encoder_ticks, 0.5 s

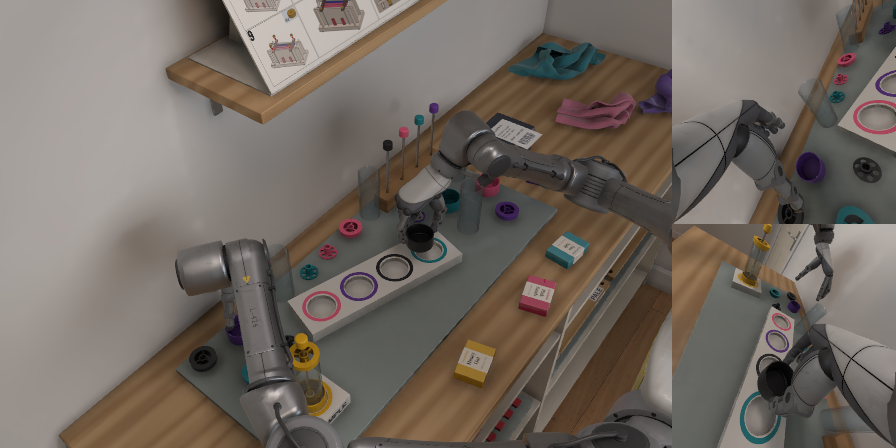R joints 54 42 -29 115 74 -87 7, 625 -109 121, -1 0 -100, 49 87 -1, 35, tips 13 14 134, 16 82 135, 7 48 68, -11 46 60. L joints 73 53 -53 77 86 -65 -3, 804 256 134, 0 0 -100, -77 64 -1, 104, tips 9 10 133, 25 -112 135, 7 -113 135, -11 -113 131. Torso joints 646. Base. Camera 92 701 1084, 50 -52 -69, -76 -64 -6
2661,2522,1720,3351,2886,1054,2123,35,13,14,134,16,82,135,7,48,68,-11,46,60,2881,2654,1443,2921,3027,1313,2009,104,9,10,133,25,-112,135,7,-113,135,-11,-113,131,646,0,0,2048

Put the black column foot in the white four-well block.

2661,2437,1647,3305,2720,1086,2227,20,14,31,132,18,66,133,7,48,67,-11,46,60,2879,2654,1443,2922,3027,1314,2009,104,9,10,133,25,-112,135,7,-113,135,-11,-113,131,648,0,0,2048
